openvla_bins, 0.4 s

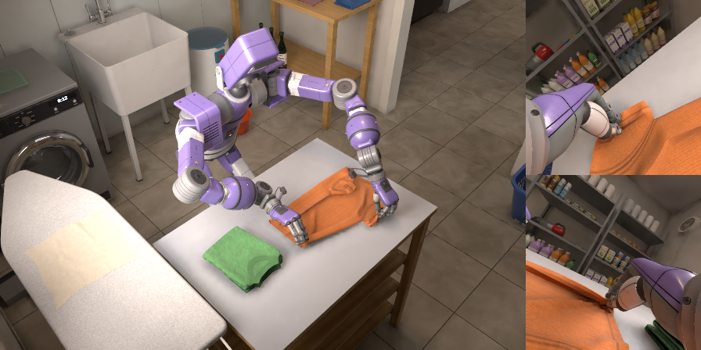R 139 215 1618, 50 86 10, 36 -11 -93, 0, tips 14 41 125, 22 52 126, 2 51 125, -12 47 122. L 429 141 1711, 4 74 67, -61 -52 61, 0, tips 15 -36 125, 22 -49 125, 5 -48 126, -13 -47 122. Base. Camera 2102, -3 -74 -67

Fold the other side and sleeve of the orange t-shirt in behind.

128 128 128 128 128 128 0 128 128 128 128 128 128 128 128 128 128 128 128 125 113 120 121 132 124 0 128 128 128 128 128 128 128 128 128 128 128 128 128 128 128
